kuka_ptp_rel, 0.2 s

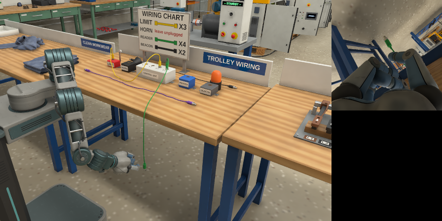R joints 17 103 102 69 -53 27 -100, 312 -370 612, 80 -4 -60, 60 -3 80, 0, tips 0 22 128, 18 0 158, 0 -18 95, -18 0 158. Torso joints 596. Base. Camera -477 -1098 1468, 73 50 -46, 57 -82 0

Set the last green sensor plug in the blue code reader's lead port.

PTP_REL {A1 -0.47, A2 0.22, A3 0.69, A4 0.15, A5 0.21, A6 -1.08, A7 -0.28}
